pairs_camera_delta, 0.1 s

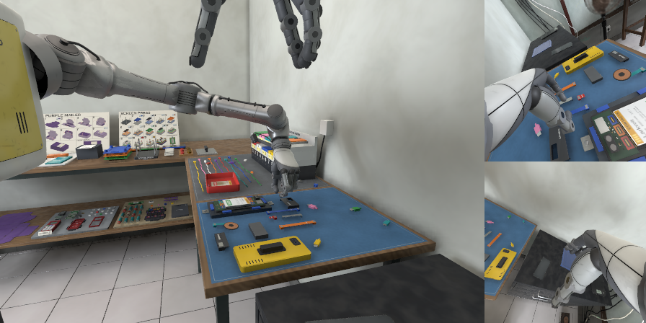R 9 -124 292, 2 97 25, 100 -3 4, 104, tips 9 -10 133, 25 112 135, 7 113 135, -11 113 131. L 117 105 790, -12 98 18, -30 -21 93, 13, tips 16 -29 122, 18 -69 124, 7 -47 80, -11 -43 71. Base. Camera 364, -2 -97 -25

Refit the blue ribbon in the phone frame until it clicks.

R: position x=+0 y=+0 z=+0 rotation rx=+0.1 ry=+0.0 rz=+0.0 | L: position x=+25 y=+20 z=+0 rotation rx=+0.2 ry=+0.1 rz=-0.5 grip=-4 thumb thumb_x=+1 thumb_y=-4 thumb_z=+0 index index_x=+0 index_y=+1 index_z=+0 middle middle_x=+0 middle_y=+0 middle_z=+0 ring ring_x=+0 ring_y=+0 ring_z=+0 | base forward=+0 left=+0 turn_left=+0.0
